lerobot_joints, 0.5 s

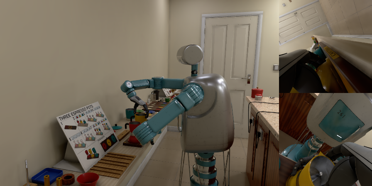R joints 100 13 -92 73 127 -99 -104, 440 -48 156, -1 0 -100, -97 24 1, 76, tips 15 3 124, 25 93 126, 6 94 125. L joints 60 33 -99 119 -29 -34 4, 433 -45 43, 89 -30 -33, 32 95 0, 76, tips 14 -1 124, 23 -93 126, 6 -90 126. Torso joints 260. Base. Camera -18 1403 551, 30 -94 -16, -95 -31 0
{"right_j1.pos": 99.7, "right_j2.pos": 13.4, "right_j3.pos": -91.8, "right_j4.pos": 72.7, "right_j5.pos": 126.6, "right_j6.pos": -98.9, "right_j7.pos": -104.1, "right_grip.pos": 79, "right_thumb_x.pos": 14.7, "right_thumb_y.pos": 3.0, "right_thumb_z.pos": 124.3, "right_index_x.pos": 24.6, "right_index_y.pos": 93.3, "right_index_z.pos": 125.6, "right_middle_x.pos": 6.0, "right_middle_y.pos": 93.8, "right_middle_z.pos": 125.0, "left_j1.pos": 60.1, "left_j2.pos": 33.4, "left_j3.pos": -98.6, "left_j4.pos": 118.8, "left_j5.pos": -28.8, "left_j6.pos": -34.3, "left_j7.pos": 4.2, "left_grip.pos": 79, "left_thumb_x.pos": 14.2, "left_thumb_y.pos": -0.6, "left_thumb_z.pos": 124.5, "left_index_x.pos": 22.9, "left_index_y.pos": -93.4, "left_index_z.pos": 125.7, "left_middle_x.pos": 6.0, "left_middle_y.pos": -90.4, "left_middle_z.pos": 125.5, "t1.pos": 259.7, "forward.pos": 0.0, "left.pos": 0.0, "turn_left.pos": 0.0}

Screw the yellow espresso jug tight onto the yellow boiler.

{"right_j1.pos": 103.3, "right_j2.pos": 32.9, "right_j3.pos": -96.8, "right_j4.pos": 98.5, "right_j5.pos": 121.7, "right_j6.pos": -60.6, "right_j7.pos": -54.0, "right_grip.pos": 63, "right_thumb_x.pos": 17.6, "right_thumb_y.pos": 33.8, "right_thumb_z.pos": 121.6, "right_index_x.pos": 22.6, "right_index_y.pos": 78.9, "right_index_z.pos": 126.4, "right_middle_x.pos": 5.9, "right_middle_y.pos": 78.3, "right_middle_z.pos": 123.9, "left_j1.pos": 60.4, "left_j2.pos": 33.4, "left_j3.pos": -98.7, "left_j4.pos": 118.8, "left_j5.pos": -28.5, "left_j6.pos": -34.5, "left_j7.pos": 4.1, "left_grip.pos": 64, "left_thumb_x.pos": 15.8, "left_thumb_y.pos": -40.6, "left_thumb_z.pos": 119.6, "left_index_x.pos": 21.7, "left_index_y.pos": -72.8, "left_index_z.pos": 125.8, "left_middle_x.pos": 5.8, "left_middle_y.pos": -71.5, "left_middle_z.pos": 123.2, "t1.pos": 259.2, "forward.pos": -0.1, "left.pos": 0.0, "turn_left.pos": 0.0}
